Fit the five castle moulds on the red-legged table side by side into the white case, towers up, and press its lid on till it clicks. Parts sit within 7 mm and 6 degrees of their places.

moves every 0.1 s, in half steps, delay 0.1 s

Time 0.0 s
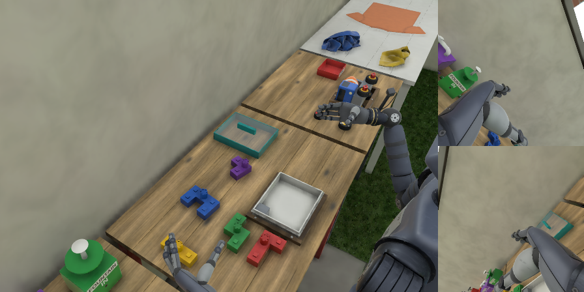C542 R602686499420488441440508579096t515488623i521606624m504606625r487607622l472604602e676750457 L489681367511484598599503489096t515512623i521394624m504394625r487393622l472396602e562751320

hold
R500496500 L500496500
R500488500e500488500 L500488500e500488500
R500474500e500474497 L500474500e501474502
R502462499e500462497 L500462500e501462502
R502454499e500456503 L502454499e499456498
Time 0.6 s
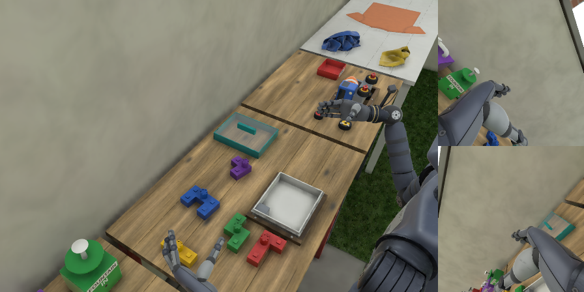C542 R602682499420488441440508579096t515488623i521606624m504606625r487607622l472604602e676747457 L489677367511484598599503489096t515512623i521394624m504394625r487393622l472396602e562748320

R500446500e499454508 L500446500e492454496
R500450500e501456507 L500450500e495456497
R500458500e501458502 L500458500e499458498
R500460500e502460499 L500460500e503460500
R500460500e500460500 L500460500e501460502
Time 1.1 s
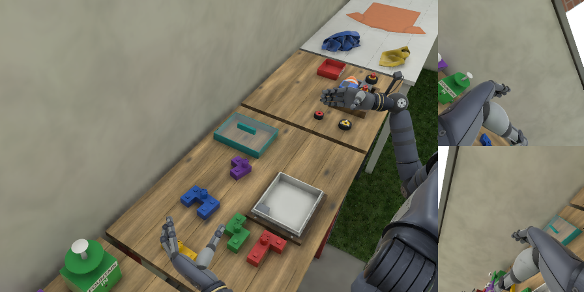C542 R602670499420488441440508579096t515488623i521606624m504606625r487607622l472604602e676735458 L489665367511484598599503489096t515512623i521394624m504394625r487393622l472396602e561736320

R500462500e499460498 L500462500e501462502
R500462500e499460498 L500462500e503462500
R500460500e500460497 L500462500e503460500
R500458500e500458500 L502458499e500458500
R500458500e500458500 L502458499e500458500
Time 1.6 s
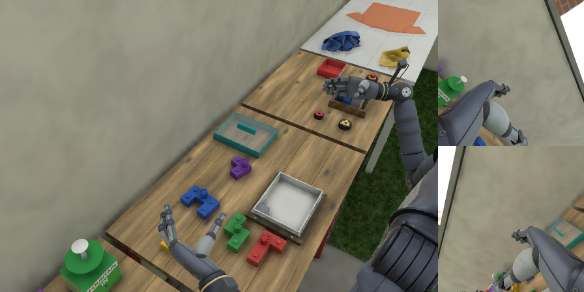C542 R602658499420488441440508579096t515488623i521606624m504606625r487607622l472604602e676724458 L489653367511484598599503489096t515512623i521394624m504394625r487393622l472396602e561725320

R500458500e500458500 L500458500e500458500
R500458500e500458500 L500458500e500458500
R500462500e500460497 L500462500e501460502
R500470500e501464492 L500470500e508464504
R500482500e500474490 L500482500e508474504
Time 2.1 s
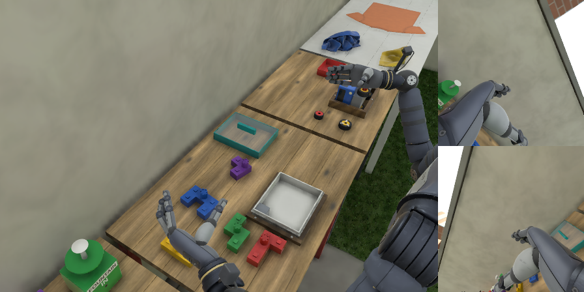C542 R602647499420488441440508579096t515488623i521606624m504606625r487607622l472604602e676712458 L489642367511484598599503489096t515512623i521394624m504394625r487393622l472396602e561713320

L500492500
hold
hold
hold
hold
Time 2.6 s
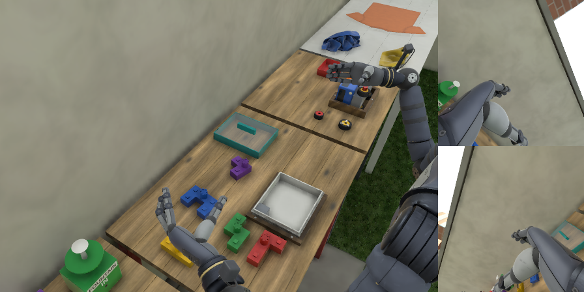C542 R602645499420488441440508579096t515488623i521606624m504606625r487607622l472604602e676709457 L489641367511484598599503489096t515512623i521394624m504394625r487393622l472396602e562710320

R502498499 B502500500
B512500500
B527500499
B536500499
B534500499
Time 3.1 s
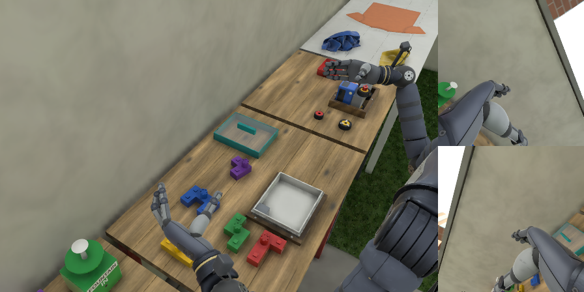C542 R599644501420488441440507579096t515488623i521606624m504606625r487607622l472604602e672709460 L487640369511484598599504490096t515512623i521394624m504394625r487393622l472396602e558710324

B522500500
hold
hold
hold
hold
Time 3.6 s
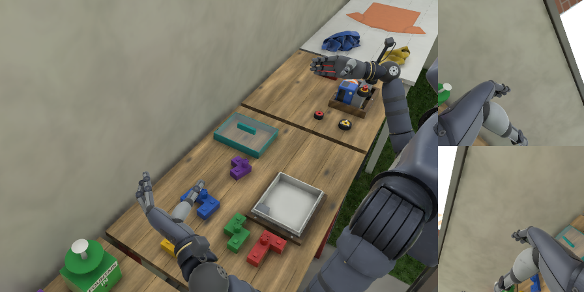C542 R590645509420488441440508579096t515488623i521606624m504606625r487607622l472604602e665709467 L477641378511484598599503489096t515512623i521394624m504394625r487393622l472396602e550710331

hold
hold
hold
R506496495
hold
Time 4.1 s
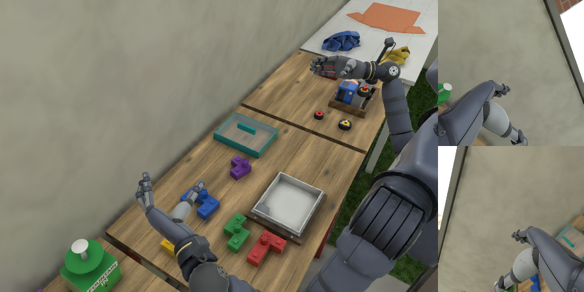C542 R590645509420488441440508579096t515488623i521606624m504606625r487607622l472604602e665709467 L478640377511484598599503489096t515512623i521394624m504394625r487393622l472396602e550710331

hold
hold
Li501500500r500508501l500501501
Li502500500m501500500r500538496l502520507
Lm502500500r502563471l505552498
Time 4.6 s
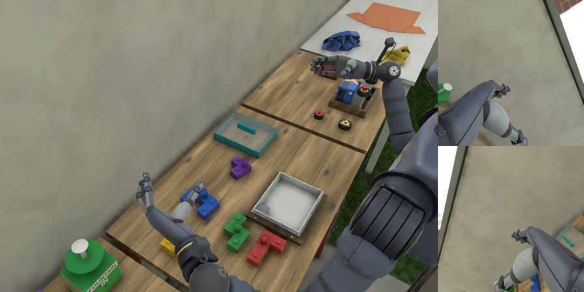C542 R590645509420488441440508579096t515488623i521606624m504606625r487607622l472604602e665709467 L477641377511484598599503489096t515512623i521394624m504394625r487395622l472396602e551710331

Li502500500r502553451l507562471
Lr502525452l505540452
Ll502513464
Lr501500491l500500483
hold
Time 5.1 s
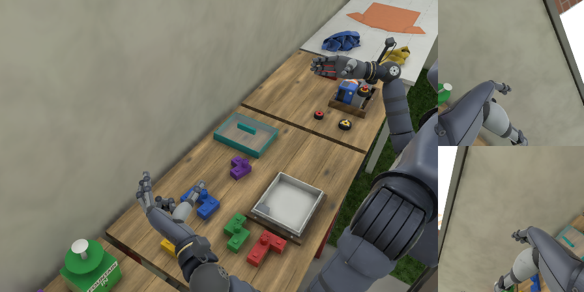C542 R590645509420488441440508579096t515488623i521606624m504606625r487607622l472604602e665709467 L478640377511484598599503489096t515512623i524395624m506394625r490460568l478462564e551710331

L500500503496500501500t500492501i500511501m500508500r500500499l500499497
L497500510490500500500t500488501i500515501m500512500
L495500517480498500500t500488501i500513500m500512500
L493502523471496502500t500488500i500511500m500512500
L492510529466498502500t500487500i500512500m500512500
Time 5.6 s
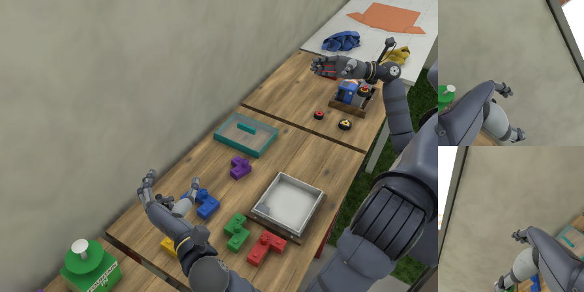C542 R590645509420488441440508579096t515488623i521606624m504606625r487607622l472604602e665709467 L477641380510495599599502490076t515500624i524410625m506406625r490460567l478461560e548708328

L492516532464498500500t500488500i500512500m500512500
L490524533464496500500t500489500i500505500m500511500
L490532533464496503500t500496500i500503500m500505500
L490540533464496503500t500497500i500502500m500504500
L492548532466496502500t500499500m500501500
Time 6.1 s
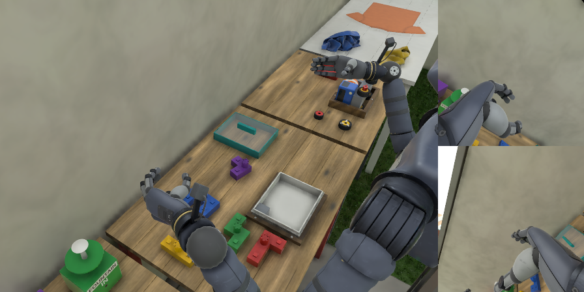C542 R590645509420488441440508579096t515488623i521606624m504606625r487607622l472604602e665709467 L474649389507528596600501492048t515485624i524422625m506422625r490460567l478461560e540701319

L493560533464496500500t500493499i499505499m500505499r500500498l501500498
L494572535463498501500t500498500i500501500m500501500r500500499l501500500
L496580534466498502500i500499500
L498590532468496502500r500500501l500500501
L498594530470496501500t500501500
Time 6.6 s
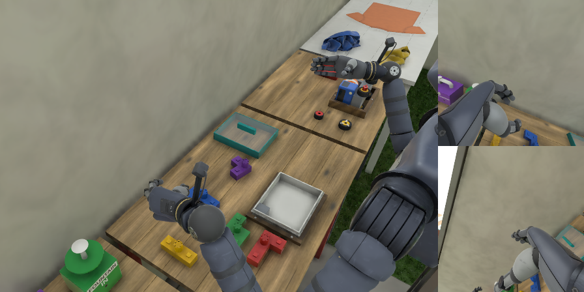C542 R590645509420488441440508579096t515488623i521606624m504606625r487607622l472604602e665709467 L472669397504558582600500495042t515482624i524425625m506424625r490460566l479461559e537697315

L497598525473498501500
L499600521477498500500
L500600520480498500500
L500600516483498501500
L500600513486500501500
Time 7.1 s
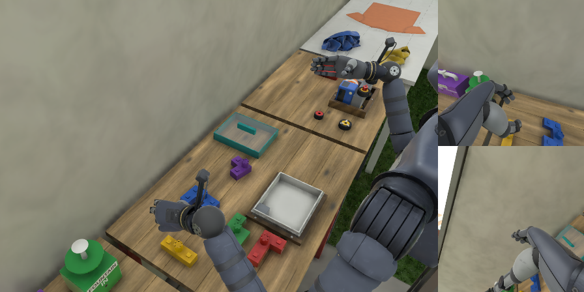C542 R590645509420488441440508579096t515488623i521606624m504606625r487607622l472604602e665709467 L472697403502575566600500497043t515482624i524424625m506424625r490460566l479461560e541700316

L500600513488500501500
L499600511490498500500
L501602507493498501500
L499600506496498501500
L500588503496500501500
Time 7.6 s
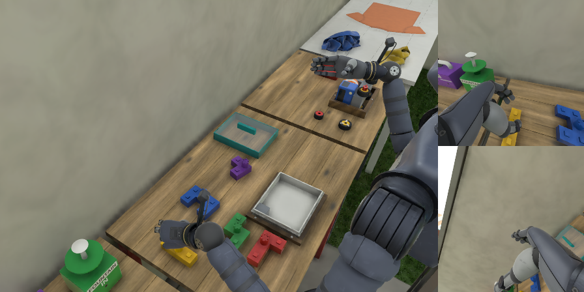C542 R590645509420488441440508579096t515488623i521606624m504606625r487607622l472604602e665709467 L472725406502581559600500498043t515482624i524424625m506424625r490460566l479461560e549706319

L501570502
L500548500
L500528500
L500514500
hold
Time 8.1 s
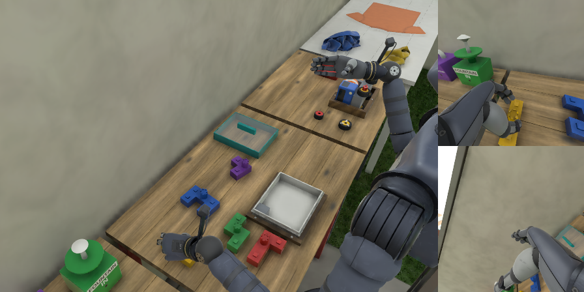C542 R590645509420488441440508579096t515488623i521606624m504606625r487607622l472604602e665709467 L472740406501582558600500498043t515482624i524424625m506424625r490460566l479461560e553708321

hold
hold
L500506500
L499516498500498500500t500497500i500503500m501503500
L500526497t500495500i500502500r500500499l500500499
L500530497t500498500i500502500m500502500r500499500l501500500
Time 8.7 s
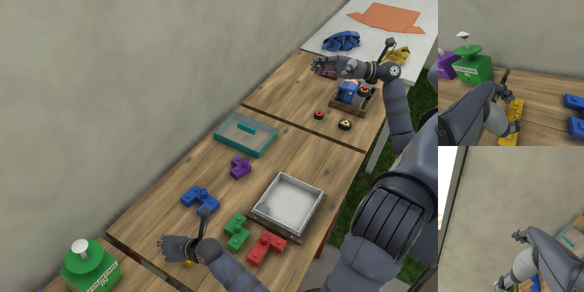C542 R590645509420488441440508579096t515488623i521606624m504606625r487607622l472604602e665709467 L471742406501582558600500498042t515482624i524424625m506425625r490460566l479461560e554709322

L500528500t500494499i500503500m500503499r500500499
L500524500t500497500i500504500m500504500r500500501
L500516500t500496500i500504500m500505500
L500510500i500504500m500504500
Lt500497500i500504500m500505500
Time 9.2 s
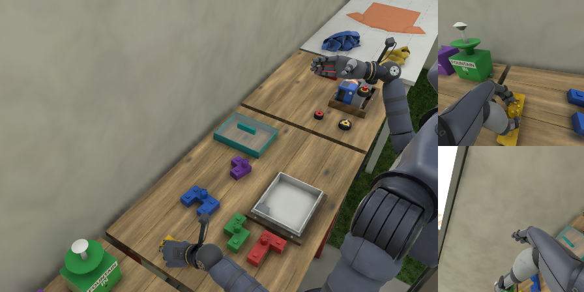C542 R590645509420488441440508579096t515488623i521606624m504606625r487607622l472604602e665709467 L471749406501582558600500499029t515475624i524430625m506431625r490460566l479461560e555709323

L500502500t500497500i500504500m500505500
Lt500496500i500505500m500504500
Lt500501500i500505500m499500500
Lt500496499i500501499m500502499r500500499
Lt501486496i499505498m500506497r500500497l500500498
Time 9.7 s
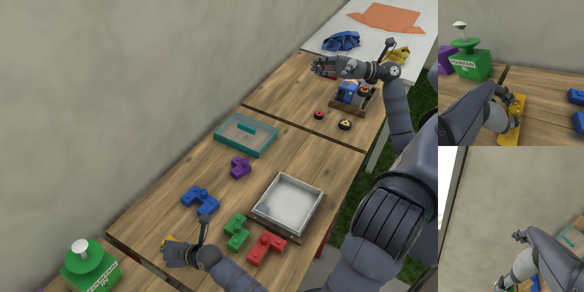C542 R591645509420488441440508579096t515488623i521606624m504606625r487607622l472604602e665709467 L471749406501582558600500499024t515475624i524435626m506435625r490460567l479461560e556710323

Lt502476493i498509497m500510496l500500497
Lt502479493r500500497
Lt502479493i499510497m499510496r500500497l501500497
Li499511497m499511496r500500497
L500498500t502479493r500500497l501499498
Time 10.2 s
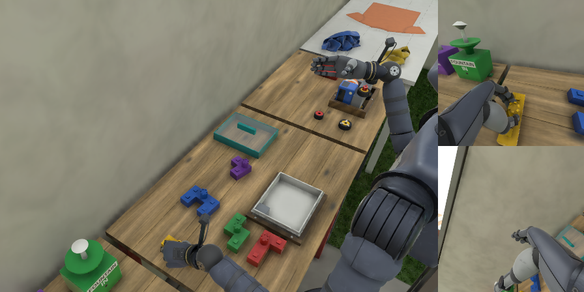C542 R591645509420488441440508579096t515488623i521606624m504606625r487607622l472604602e665709467 L471749406501582558600500499020t516471624i524435625m506436625r490460562l479461556e556710323

L502478499t502478493i498512497m500512496r500500497l500500498
L507454502500504500500l500500498
L531436514500514500500t502477492i498512496m500512495r500499497l500500498e485484471
L558430525500524500500l500499498
L579444532500532500500
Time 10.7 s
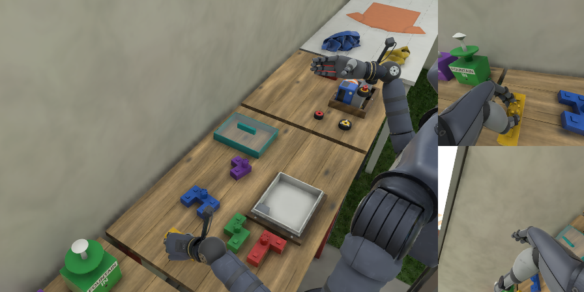C542 R590645509420488441440508579096t515488623i521606624m504606625r487607622l472604602e665709467 L476739408505582557600500492020t516471624i524435625m506437625r490460558l479460553e554708320

L588464538499538498500
L591482538499540498500r500499499l500499499
L591492538500540500500
L591498538500540500500
L591498538500540500500r499498499l500499500
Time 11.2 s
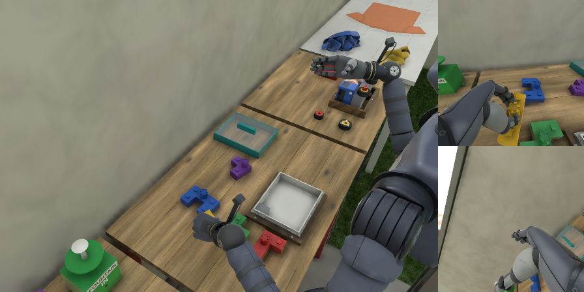C542 R590645509420488441440508579096t515488623i521606624m504606625r487607622l472604602e665709467 L499732416522582552592500461020t516471624i524435625m507437625r490459556l478459551e552704313

L592498540500538500500
L591500541500538500500
L591500541500538500500
L591500538500538500500
L592498540500540500500
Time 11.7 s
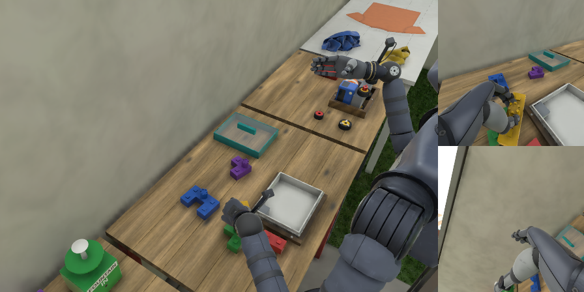C542 R590645509420488441440508579096t515488623i521606624m504606625r487607622l472604602e665709467 L527732428540583539570500428020t516471624i524435625m507437625r490457556l478458551e548703314

L592498540500540500500
L592500540500538500500
L592500540500538500500
L592498540500538500500
L592498540500538500500
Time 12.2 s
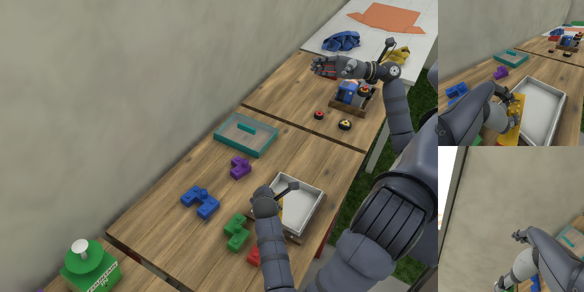C542 R590645509420488441440508579096t515488623i521606624m504606625r487607622l472604602e665709467 L553732438551583522539500408020t516471624i524435625m507437625r490457556l478458551e545706325

L592502540500538500500
L589506539500538500500
L574512533500532500500
L557518524500522500500
L534518514499512498500
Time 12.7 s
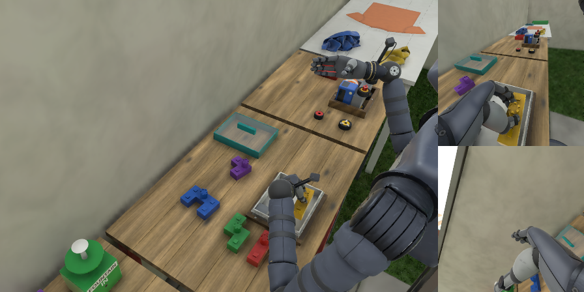C542 R591645509420488441440508579096t515488623i521606624m504606625r487607622l472604602e665709467 L576734447555584503507500400020t516471624i524435625m507437625r490457556l478458551e544709342

L515514506502506499500
L503508500
hold
hold
hold
L497500500501500502500
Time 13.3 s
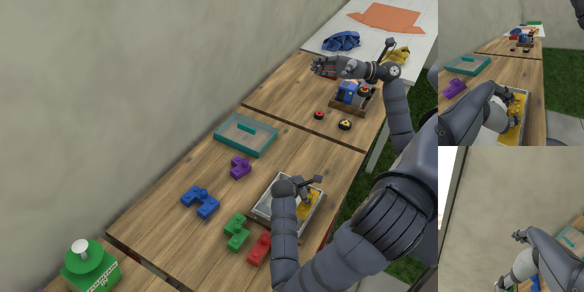C542 R590645509420488441440508579096t515488623i521606624m504606625r487607622l472604602e665709467 L579737448555583502502500400020t516471624i524435625m507437625r490457556l478458551e546710345

L497500500502498503500
L497502500
L497504500
L497508500500500503500
L500512500
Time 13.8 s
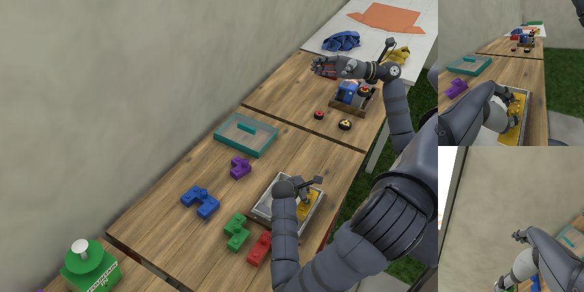C542 R590645509420488441440508579096t515488623i521606624m504606625r487607622l472604602e665709467 L578737448554584503503501400020t516471624i524435625m507437625r490457556l478458551e546710344

L502512499500500500500
L502512499
L502516499
L500522500
L500524500
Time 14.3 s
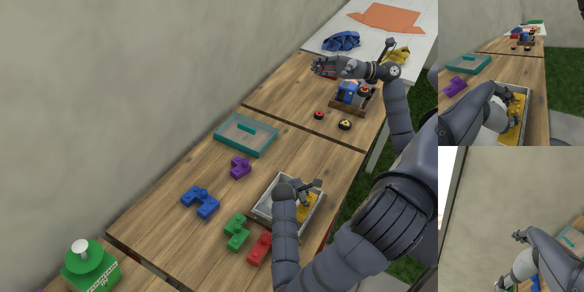C542 R590645509420488441440508579096t515488623i521606624m504606625r487607622l472604602e665709467 L579741448554584503503501400020t516471624i524435625m507437625r490457556l478458551e547710344

L502524499
L502522499
L502518499
L502512499
L500506500
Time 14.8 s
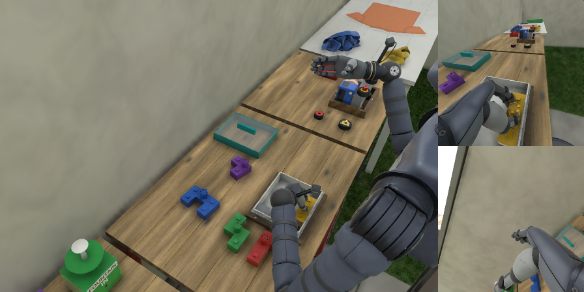C542 R590645509420488441440508579096t515488623i521606624m504606625r487607622l472604602e665709467 L579747448554584503503501400020t516471624i524435625m507437625r490457556l478458551e548711343

hold
L500500500
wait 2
Lt501488497i499506499m499506498
L500498500t500500499i500501500m500501500
Lt500501500i500499500m500498500
Lt500502500i500497500m500497500
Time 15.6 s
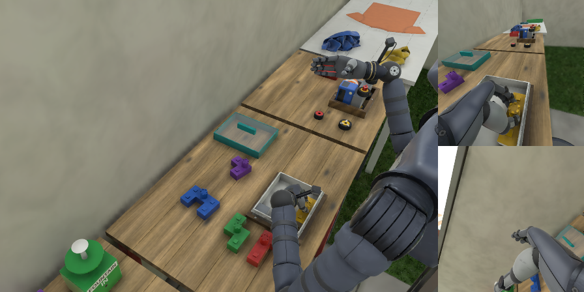C542 R590645509420488441440508579096t515488623i521606624m504606625r487607622l472604602e665709467 L579748448554584503503501400023t515473624i524435626m506436625r490457556l478458551e548711343

Lt500503500i500496500m500496500
Lt500504500i500495500m500494500r500501502l500501501
Lt500503500i500497500r501503503l501502505
Lr500501505l500501503
Lr500501503l501502505
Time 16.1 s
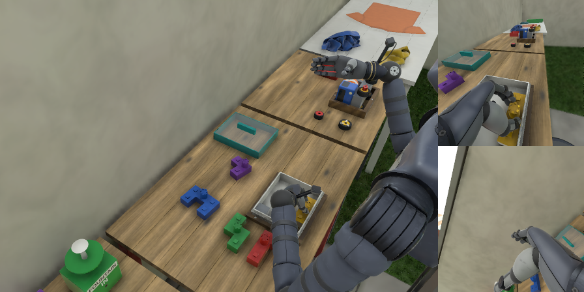C542 R590645509420488441440508579096t515488623i521606624m504606625r487607622l472604602e665709467 L579748448554584503503501400033t515477624i524429625m506430625r490458558l478459553e548711343

Lr500500502l501501504
L500498500r500500502
L500496500r500500502
L500486500r500500502l500500502
L500468500r500500502
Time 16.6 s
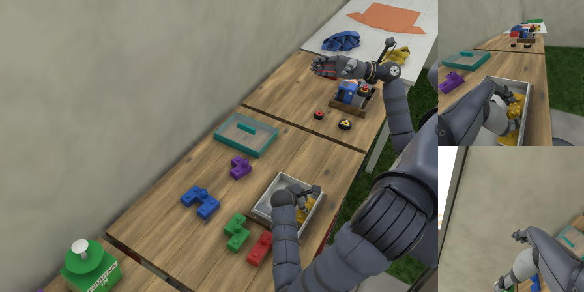C542 R590645509420488441440508579096t515488623i521606624m504606625r487607622l472604602e665709467 L579747448554584503503501400034t515478624i524429625m506429625r490459563l479461558e548711343

L498442497r500500502
L493418495r500500502
L486406488
L477402480
L468406472
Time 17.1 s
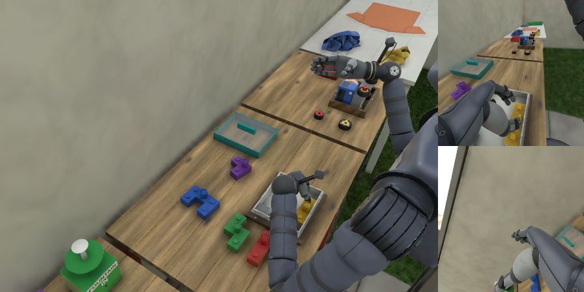C542 R591645509420488441440508579096t515488623i521606624m504606625r487607622l472604602e665709467 L577730447553585503504502400034t515478624i524429625m506429625r490459565l478461560e544709344

L458412467
L449420461e459474484
L443428456
L438438450
L431448445
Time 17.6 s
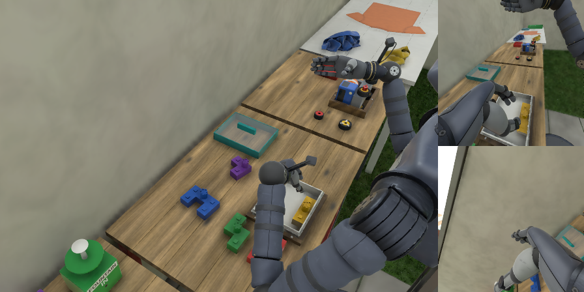C542 R591645509420488441440508579096t515488623i521606624m504606625r487607622l472604602e665709467 L563705436553585503504502400034t515478624i524429625m506429625r490459565l478461560e532702340

L426458441
L423470438
L422482437
L419492436e494464434
L419498436e499466440
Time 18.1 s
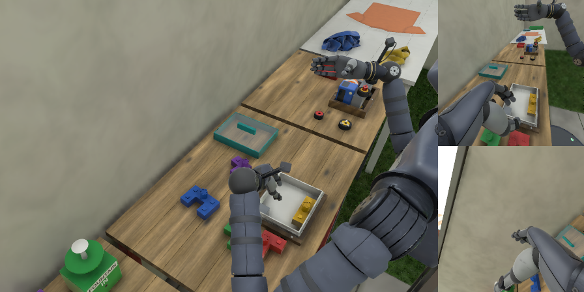C542 R590645509420488441440508579096t515488623i521606624m504606625r487607622l472604602e665709467 L543696419553585503503502400034t515478624i524429625m506429625r490459565l479461560e524690323

L419500436497500500500e500464444
L418500435e502464450
L418500435
L421502435
L423502438
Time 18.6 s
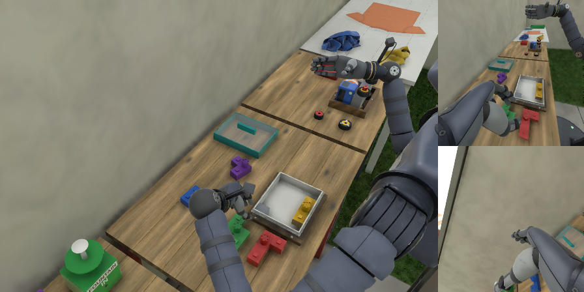C542 R590645509420488441440508579096t515488623i521606624m504606625r487607622l472604602e665709467 L520696401554584503504501400034t515478624i524429625m506429625r490459565l479461560e524681308

L431500445
L444500458
L462502471
L478500482
L490500490
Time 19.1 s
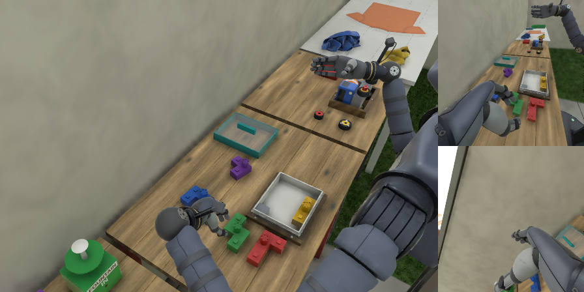C542 R590645509420488441440508579096t515488623i521606624m504606625r487607622l472604602e665709467 L505696389554584503504501400034t515478624i524429625m506429625r490459565l479461560e524675303

hold
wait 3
Ri501500500r500492501l500499501
Ri502500500m501500500r500462496l502480507
Rm502500500r502437471l505448498
Ri502500500m502500500r502448450l507438471
